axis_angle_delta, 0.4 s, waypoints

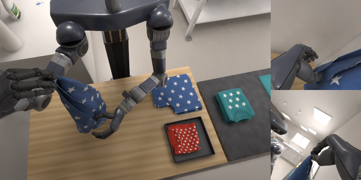R 404 -220 1479, -27 84 -47, -14 45 88, 0, tips 15 41 125, 22 52 126, 9 53 127, -13 47 122, -28 49 109. L 477 -182 1144, -6 -99 -14, -100 6 0, 47, tips 15 -16 124, 21 -77 126, 4 -78 126, -13 -78 122, -27 -80 109. Base. Camera 645 -47 1852, -39 10 -92, 22 97 1

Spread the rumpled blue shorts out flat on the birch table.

right position: 0.0 0.0 0.1; thumb: 0.5 4.1 -2.5; index: -0.4 -2.5 -1.3; middle: -0.4 -1.4 -0.8; ring: 0.0 0.1 0.0; little: 0.0 0.0 0.0
left position: 0.0 0.0 0.0; rotation: 0.11 -0.53 -0.84 0.8; gripper: 4.6; thumb: 0.1 0.0 0.0; index: 0.0 -0.1 0.0; middle: 0.0 0.0 0.0; ring: 0.0 0.0 0.0
base: -0.1 0.0 0.0
